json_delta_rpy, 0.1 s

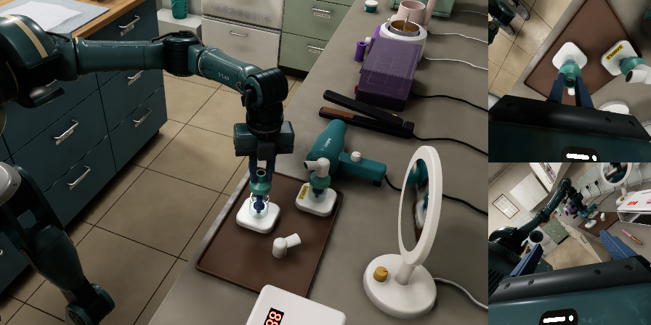R 407 -120 260, 8 99 -7, 92 -10 -38, 110. L 514 398 139, 1 0 -100, 72 69 1, 21. Camera 881 -179 767, -44 61 -66, 80 60 3

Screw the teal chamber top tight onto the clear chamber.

{"left": {"grip": 0.16}}
